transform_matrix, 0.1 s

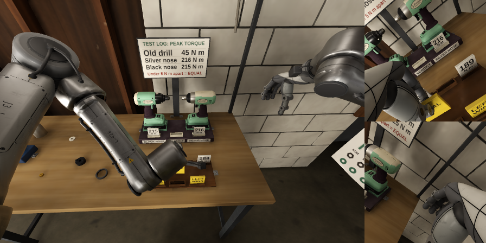R 568 -357 1242, 0 1 -100, 100 0 0, 82, tips 11 2 134, 25 100 136, 7 100 136, -11 100 131. L 453 4 1038, 0 0 -100, -100 0 0, 0, tips 17 -41 133, 18 -58 135, 7 -47 70, -11 -45 62. Base. Camera 140 -6 1536, 76 -3 -65, -4 -100 0
right matrix: 0.003 1.000 0.002 0.568 1.000 -0.003 0.009 -0.357 0.009 0.002 -1.000 1.242; gripper: 0.082; thumb: 0.011 0.002 0.134; index: 0.025 0.100 0.136; middle: 0.007 0.100 0.136; ring: -0.011 0.100 0.131
left matrix: -0.001 -1.000 0.002 0.453 -1.000 0.001 0.002 0.004 -0.002 -0.002 -1.000 1.038; gripper: 0.000; thumb: 0.017 -0.041 0.133; index: 0.018 -0.058 0.135; middle: 0.007 -0.047 0.070; ring: -0.011 -0.045 0.062
base: 0.000 0.000 0.000

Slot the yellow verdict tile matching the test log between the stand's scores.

right matrix: 0.003 1.000 0.002 0.569 1.000 -0.003 0.009 -0.357 0.009 0.002 -1.000 1.242; ring: -0.011 0.101 0.131
left matrix: 0.000 -1.000 0.002 0.500 -1.000 0.000 0.002 0.003 -0.002 -0.002 -1.000 1.053; thumb: 0.021 -0.076 0.116; index: 0.025 -0.023 0.114; middle: 0.007 -0.048 0.068; ring: -0.011 -0.046 0.060
